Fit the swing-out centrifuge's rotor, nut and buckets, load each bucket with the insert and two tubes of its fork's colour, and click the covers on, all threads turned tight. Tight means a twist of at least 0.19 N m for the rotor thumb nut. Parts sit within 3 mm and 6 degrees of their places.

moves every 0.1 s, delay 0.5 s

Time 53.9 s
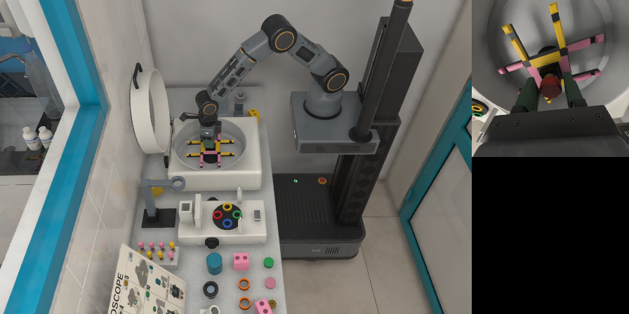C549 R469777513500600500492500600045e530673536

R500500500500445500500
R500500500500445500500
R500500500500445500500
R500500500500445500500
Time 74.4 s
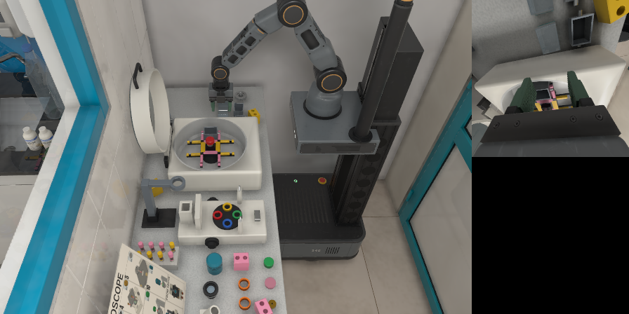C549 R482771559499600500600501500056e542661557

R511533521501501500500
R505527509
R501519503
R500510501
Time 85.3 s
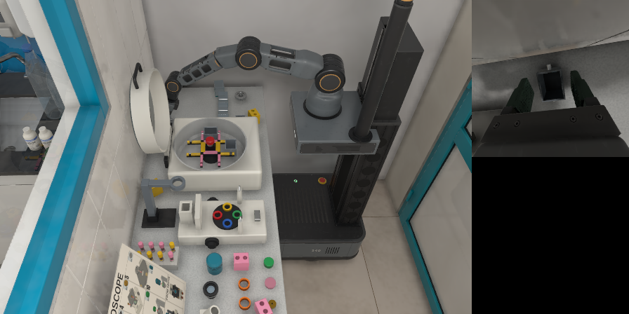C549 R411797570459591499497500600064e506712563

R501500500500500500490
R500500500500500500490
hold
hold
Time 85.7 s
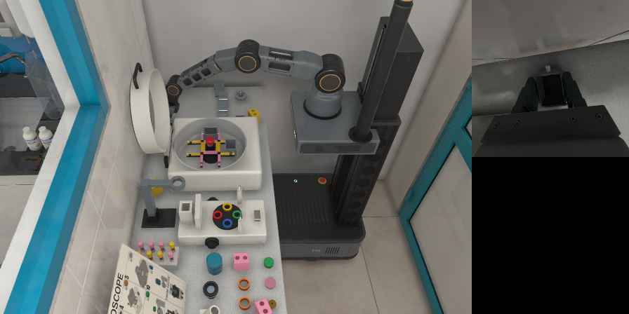C549 R411799570459591498497500600044e506714563

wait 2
R500490500
R501479500
R504464498501498500500
R509455496501495499500
R519448493501489497500
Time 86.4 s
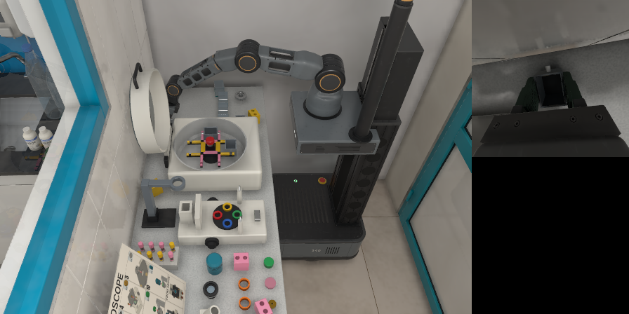C549 R411799570459591498497500600044e506713563

R530448489502483496500
R542456484502477495500
R550465480502472494500
R553472474502467494500
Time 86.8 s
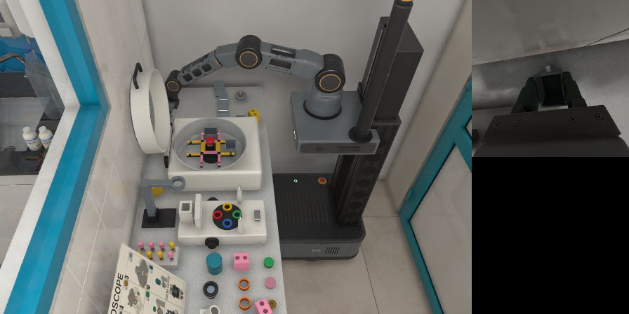C549 R413788569459591498494499600044e509702563

R552475468501464495500
R544475458500462496500
R534474451498461497500
R521475443496462498500
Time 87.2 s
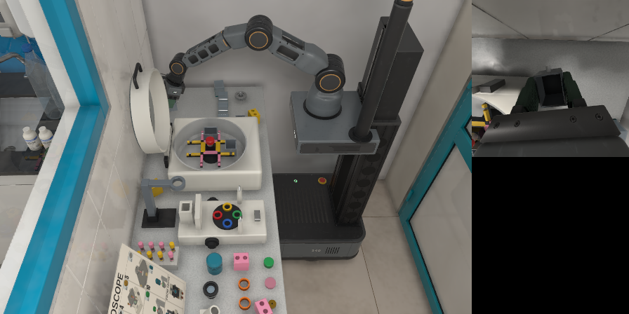C549 R427768563466594491468498595044e520681561

R510478440495463499500
R502488437494464501500
R498501439493467502500
R498523452494476502500
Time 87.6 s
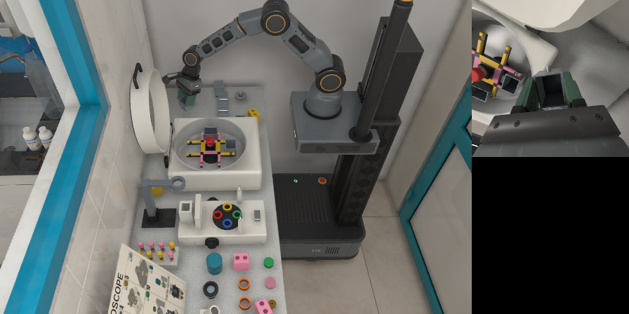C549 R446757548480595478425499566044e531669556

R499541468496484502500
R500546484497492501500
R499540494
R500529500
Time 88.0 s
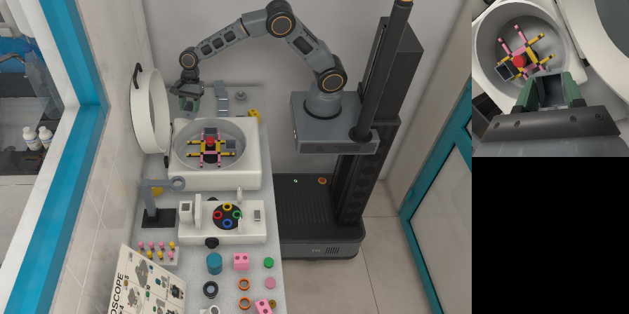C549 R450750523495593464402502518044e528672548

R500518501500499501500
R500509500
R500503500500500500500
hold
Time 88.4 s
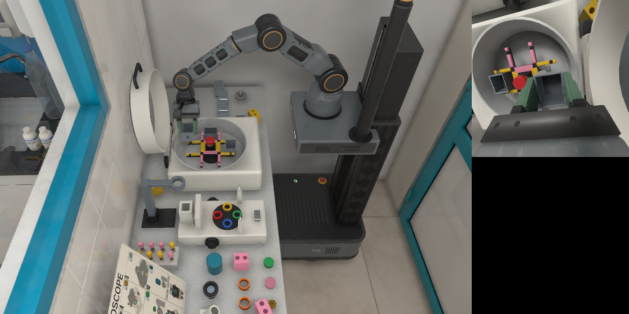C549 R449766511501591459400501498044e521681545

hold
R501502500
R501505499501500501500
R501507499
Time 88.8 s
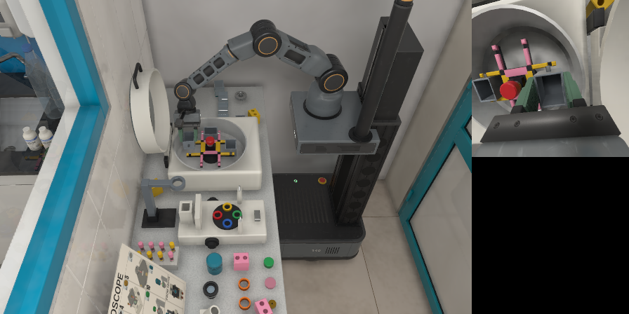C549 R449773511501591459400500497044e519683544

R501509500
R500511500
R500513500
R500513500
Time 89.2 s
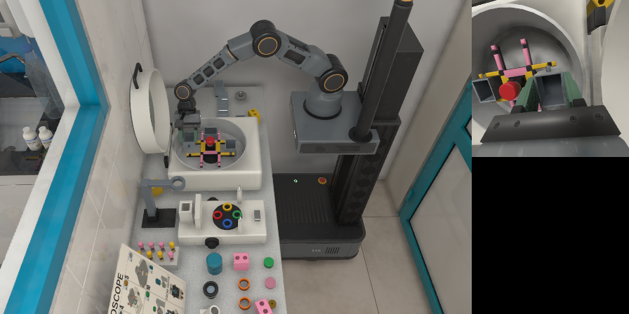C549 R449774511500591459400499497044e519683544

R500513500
R500511501
R500509500
R500505500
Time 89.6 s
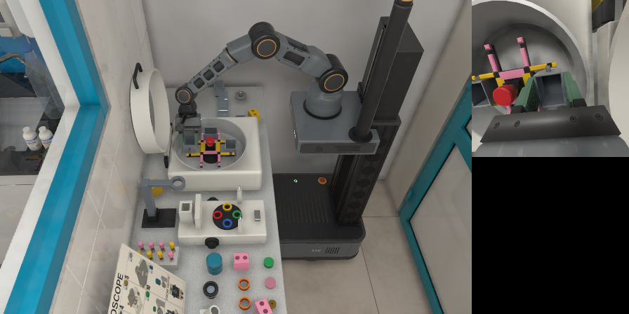C549 R449778510500591459400499497044e518685544

hold
hold
hold
R500500500500500500514
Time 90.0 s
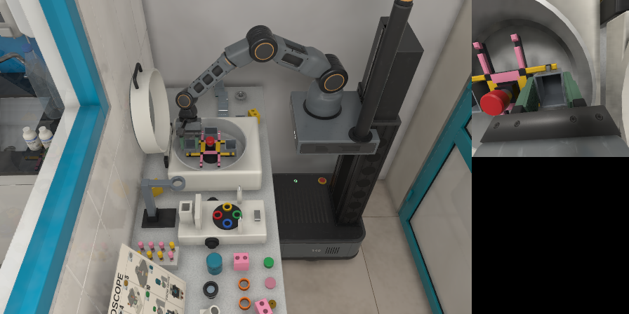C549 R449783511500591459400499497044e516688543

hold
hold
hold
hold
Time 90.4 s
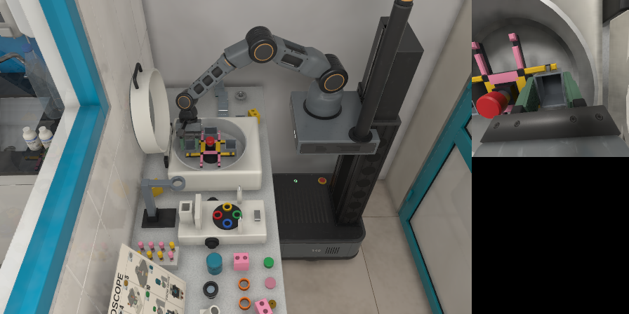C549 R449784510500591459400499497044e516688543

hold
hold
hold
hold
